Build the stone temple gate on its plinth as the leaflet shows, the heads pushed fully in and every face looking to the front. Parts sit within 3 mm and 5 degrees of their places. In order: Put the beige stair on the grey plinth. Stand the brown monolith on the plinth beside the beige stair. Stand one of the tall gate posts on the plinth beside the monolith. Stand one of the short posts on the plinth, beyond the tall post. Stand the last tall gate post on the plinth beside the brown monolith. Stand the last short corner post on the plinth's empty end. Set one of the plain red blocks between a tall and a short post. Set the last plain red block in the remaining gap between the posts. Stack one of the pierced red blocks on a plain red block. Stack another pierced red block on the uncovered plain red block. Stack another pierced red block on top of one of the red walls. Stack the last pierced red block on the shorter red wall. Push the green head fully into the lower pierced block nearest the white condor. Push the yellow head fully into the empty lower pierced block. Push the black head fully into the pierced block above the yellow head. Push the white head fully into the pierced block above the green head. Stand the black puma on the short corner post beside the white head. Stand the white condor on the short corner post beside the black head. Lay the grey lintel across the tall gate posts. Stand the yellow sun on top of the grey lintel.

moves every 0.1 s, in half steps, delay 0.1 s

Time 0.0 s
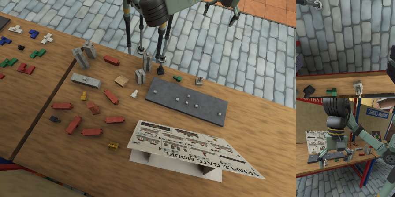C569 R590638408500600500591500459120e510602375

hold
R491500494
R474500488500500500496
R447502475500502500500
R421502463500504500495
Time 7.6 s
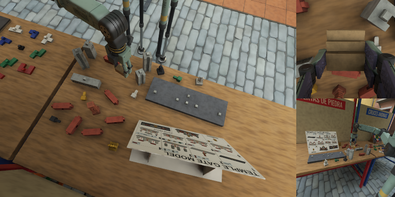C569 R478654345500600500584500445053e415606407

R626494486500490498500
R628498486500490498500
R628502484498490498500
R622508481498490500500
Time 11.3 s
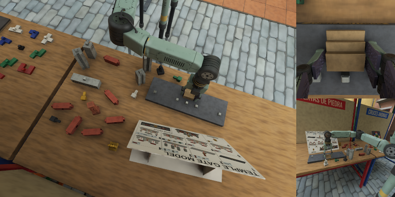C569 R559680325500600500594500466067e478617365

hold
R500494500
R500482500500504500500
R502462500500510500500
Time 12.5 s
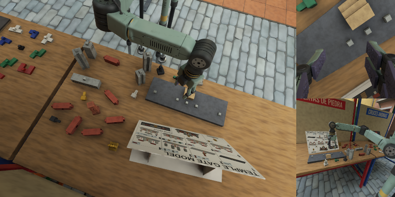C569 R541658322500600500552500415062e467604370

R376494476500566500500
R374494476502568502497
R376494478502566500500
R374494478500566500500
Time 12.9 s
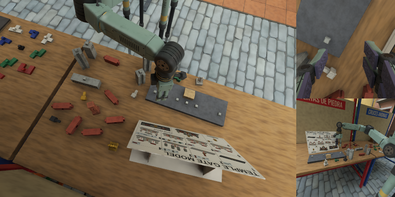C569 R515656318500600500506500400056e450601377

R376494478500564502500
R374494476502566502496
R374494476500566500500
R376494478500566500500
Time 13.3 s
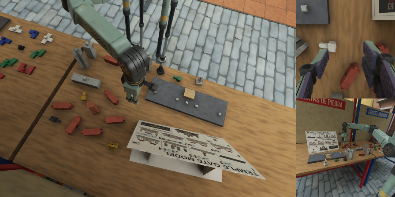C569 R486655312501600500455500411052e435599387

R376492478500566502500
R376492476500566502496
R378494477500564502500
R382498479500562502500
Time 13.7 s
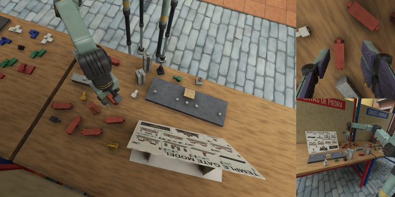C569 R460654308500600500419500442048e430599392

R400508482500554502500
R425516486500540500500
R453522491500524500500
R478520497500512502500
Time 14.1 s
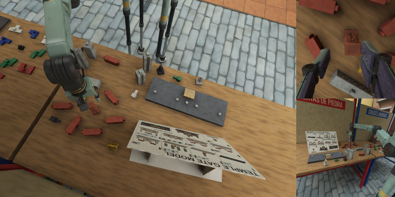C569 R443656305501600501405501469048e428601393

R494512499
hold
hold
R500506500
R500516500
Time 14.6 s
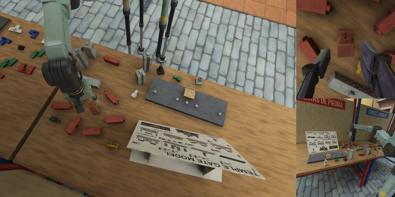C569 R443658305500600501404500471048e427601393

R498532500
R498542500
R498548500
R500550500
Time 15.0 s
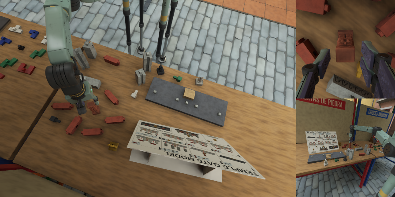C569 R442665305500600501404500471048e426605393

R500540500
R502526500
R500512500
hold
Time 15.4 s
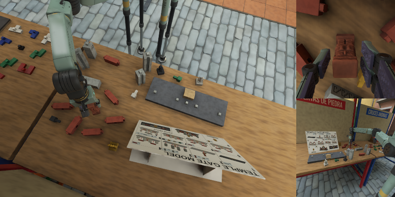C569 R442672305500600501404500470048e425608393

hold
R500500500498498500475
hold
R500500500500500500500
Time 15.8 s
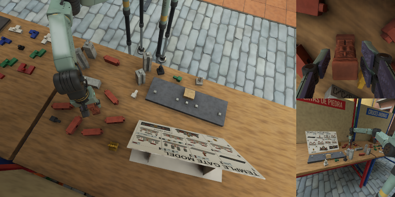C569 R442672305500600500405500470045e425608394

hold
hold
hold
hold
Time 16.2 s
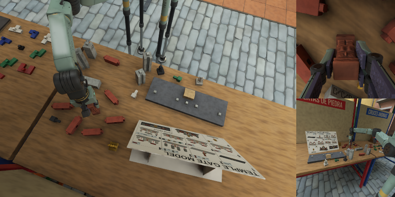C569 R442672305500600500405500470031e425608393

hold
hold
hold
R514490502500490500500
